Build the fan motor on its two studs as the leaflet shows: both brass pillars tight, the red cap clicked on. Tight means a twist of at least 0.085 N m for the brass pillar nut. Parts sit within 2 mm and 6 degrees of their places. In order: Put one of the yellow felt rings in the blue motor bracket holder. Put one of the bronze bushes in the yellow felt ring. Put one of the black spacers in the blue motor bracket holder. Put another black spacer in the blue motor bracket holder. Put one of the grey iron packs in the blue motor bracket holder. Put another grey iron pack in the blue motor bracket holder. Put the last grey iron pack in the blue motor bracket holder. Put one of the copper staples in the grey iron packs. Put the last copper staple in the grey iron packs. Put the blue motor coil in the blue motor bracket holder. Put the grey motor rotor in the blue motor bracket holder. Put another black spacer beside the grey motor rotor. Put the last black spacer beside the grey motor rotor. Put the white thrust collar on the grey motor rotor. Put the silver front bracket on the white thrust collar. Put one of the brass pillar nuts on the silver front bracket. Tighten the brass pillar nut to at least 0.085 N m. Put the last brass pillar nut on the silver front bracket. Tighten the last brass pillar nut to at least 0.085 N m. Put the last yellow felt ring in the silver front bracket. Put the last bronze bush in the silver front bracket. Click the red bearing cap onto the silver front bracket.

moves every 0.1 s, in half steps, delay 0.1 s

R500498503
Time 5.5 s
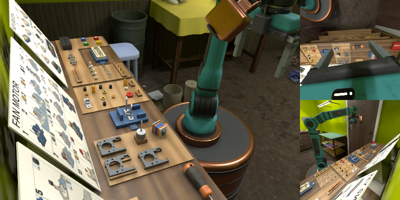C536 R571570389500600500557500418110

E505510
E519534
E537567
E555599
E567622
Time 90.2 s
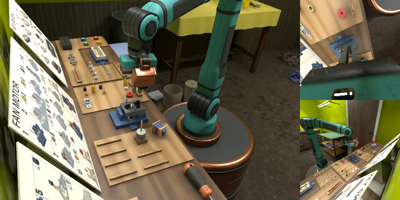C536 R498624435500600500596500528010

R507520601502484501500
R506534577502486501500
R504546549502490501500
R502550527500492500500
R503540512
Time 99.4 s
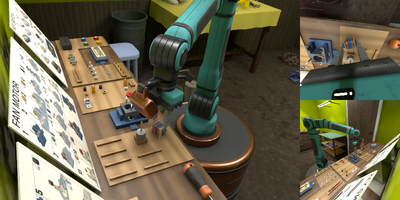C536 R518631403500600500570500429041

R500514503
R500514503
R501512501
R501510501
R501506501
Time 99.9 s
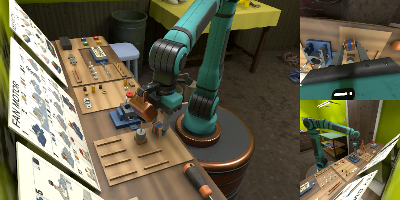C536 R518635403500600500570500429041

R500504503
hold
hold
R500498503500500500481
hold
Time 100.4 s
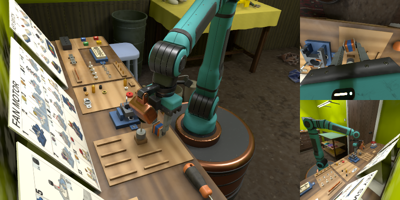C536 R518636403500600500570500429041

hold
R501496501
R501494501
R500478503500504500500
R497458506500508500500
R492438514501512501500
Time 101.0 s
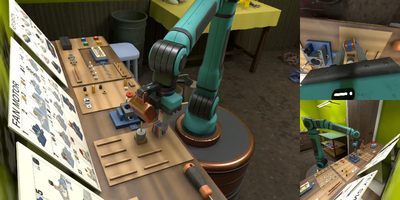C536 R518634403500600500569500428033

R484430526503518503500
R471436541504522504500
R461450556505524504500
R449470572505526504500
R443484580506528505500
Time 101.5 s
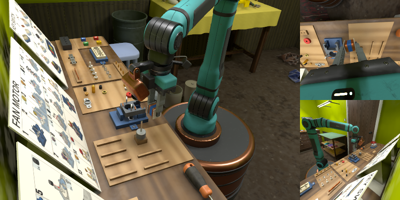C536 R512621411498600503557503418033

R448494576507524504500
R457498561505518503500
R471508541504512502500
R483514525502508501500
R494514513
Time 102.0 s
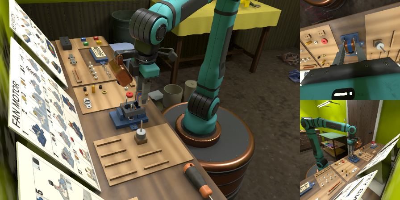C536 R502621425497600507543507410033

hold
hold
hold
R499500502500498500500
R499502502500496500500
R499506502
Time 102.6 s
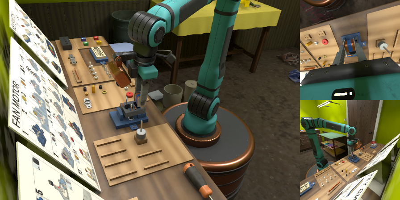C536 R501623425497600507543508410033

R502508501
R501508503
R500508504
R500506504
R501504503
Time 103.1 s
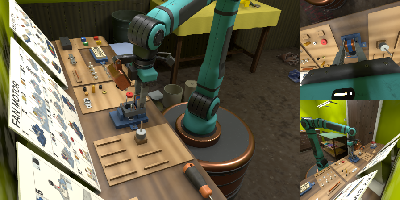C536 R501625426497600507544508410033

R501502503
R502502501
hold
R503500499
R503500499
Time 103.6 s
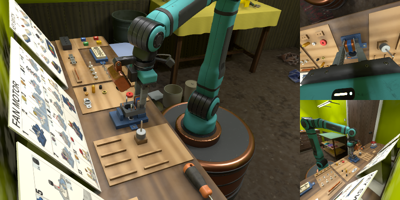C536 R501627426497600507544508410033

R502502501
R501502503496500498500
R500502504491500496500
R500502504489500495500
R498504504488500497500
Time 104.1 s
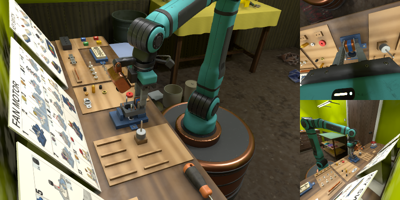C536 R501628426498600505544505410033

R499508502
R501510503
R501512503
R501510503
R501506503
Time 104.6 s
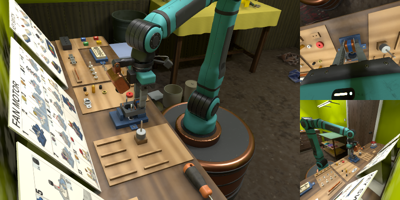C536 R501630426500600500544500410033

hold
hold
hold
R502498501501500498514
R502498501501500498506
hold
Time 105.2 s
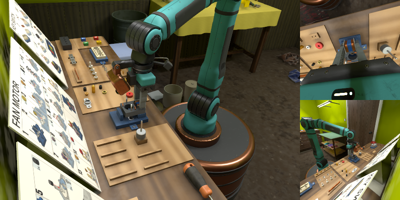C536 R501631426500600500544500410033

hold
hold
hold
R501492503499498502500
R500478500499496502500
R502462496500488500500
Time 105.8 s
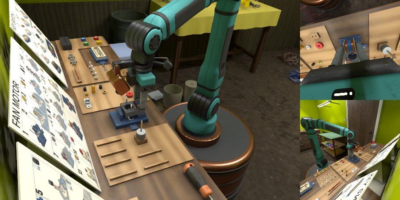C536 R501631426500600500545500411039

R503450486500480500500
R504450471500472500474
R505456455500466500500
R506470442500462500500
R505482435498460499500
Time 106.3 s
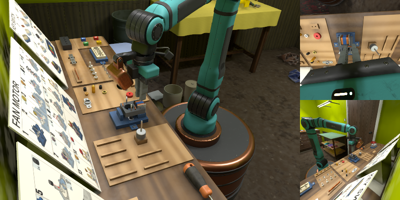C536 R502621420500600500561501421013

R506490430498458499500
R507496428500458500500
R508498427500460500500
R508498424500460500500
R507502434499466498500
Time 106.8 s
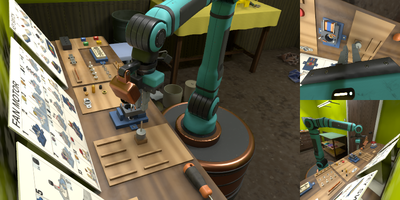C536 R503620403500600501583501445013

R504508450499476498500
R504510473497486499500
R504504489
R502500499
R501498502500500500500
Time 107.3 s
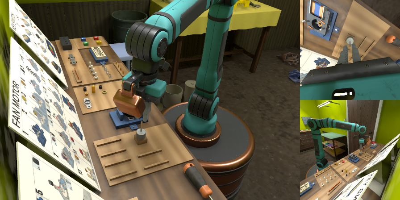C536 R504621394500600500591500458013

hold
hold
R499506503
R499518503
R499528503
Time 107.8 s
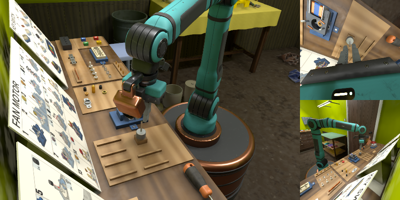C536 R504622394500600500591500458013

R501532502
R501530502
R501528502
R501520502
R501514502
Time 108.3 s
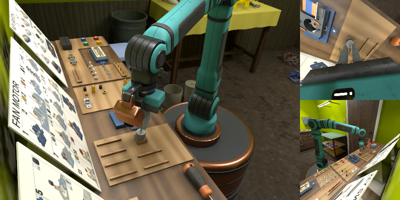C536 R504630394500600500591500458013

R501508502
R501506502
hold
R500500504
R500500504500500500487
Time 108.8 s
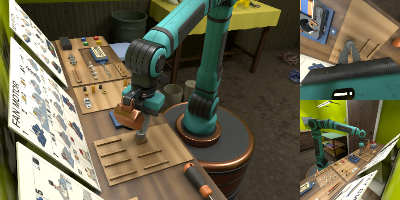C536 R504632394500600500591500458013

hold
R501498502
hold
R501496502
R501488502498498501500
R501476502498494501500
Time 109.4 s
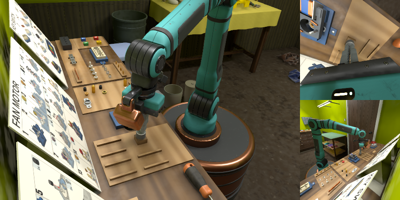C536 R504632394500600500591500458004

R500458504498486501500
R498446510496478502500
R494434518496468502500
R491430527494462502500
R487436538494458500500
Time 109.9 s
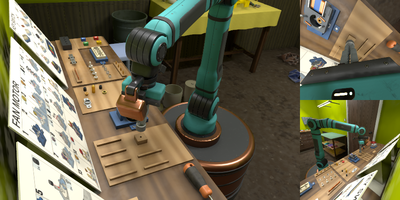C536 R503623395499600498595500470004

R481446548494458499500
R477462555494458501500
R476474561494458501500
R474486565494458500500
R474492567494458500500
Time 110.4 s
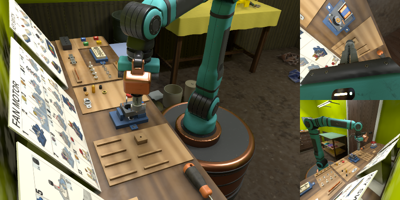C536 R499613405500600493600500503004

R473496568494460499500
R473502566496462499500
R477508556496468499500
R483518543498474499500
R491530524498482499500
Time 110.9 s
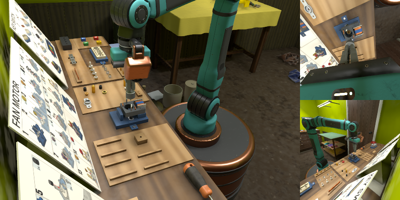C536 R493613420504599489594500534004

R497540512500488500500
R503544503
R503540497
R503526499
hold
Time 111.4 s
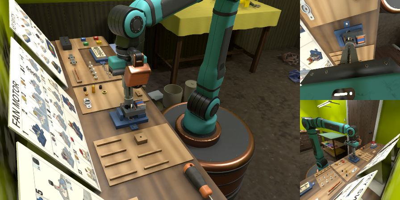C536 R492622422505599489591500542004

hold
R502496501
hold
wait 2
R501500503
R501502503
